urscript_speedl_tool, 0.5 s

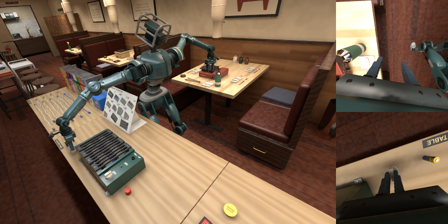R -748 772 845, -8 99 -7, -66 0 75, 11. L 373 592 1643, 0 100 1, -86 0 -52, 52. Base. Camera 814, -5 54 84, 100 9 0

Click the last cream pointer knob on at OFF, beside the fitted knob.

speedl(in_tool([-0.017, -0.099, -0.189, 0.00, 0.00, -0.02]), a=5) # right
rq_move(239) # right
speedl(in_tool([0.000, 0.000, 0.000, 0.00, 0.00, 0.00]), a=5) # left
rq_move(134) # left
set_base([0.000, 0.000, 0.000])
